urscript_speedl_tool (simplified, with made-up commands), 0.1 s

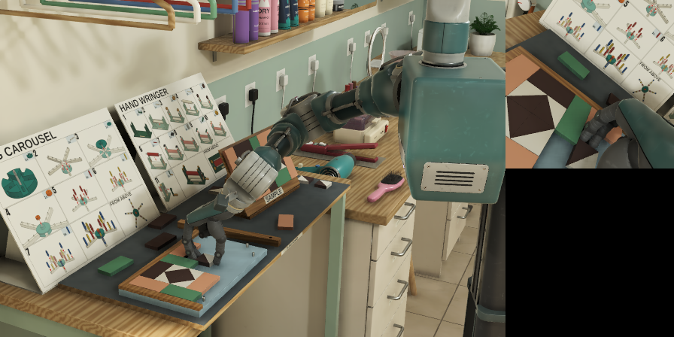R -95 687 1356, -2 100 0, -90 -2 44, 35, tips 15 16 125, 24 66 126, 6 66 126, -10 43 56, -22 42 51. Base. Camera 1609, 0 34 94, 100 -1 0

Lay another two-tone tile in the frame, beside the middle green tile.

speedl(in_tool([-0.013, -0.003, -0.013, -0.50, -0.01, 0.00]), a=5)
rq_move(148)
set_thumb([0.000, -0.020, 0.001])
set_index([-0.001, 0.031, 0.001])
set_middle([0.000, 0.032, 0.000])
set_ring([0.000, 0.000, 0.000])
set_little([0.000, 0.000, 0.000])
set_base([0.000, 0.000, 0.00])
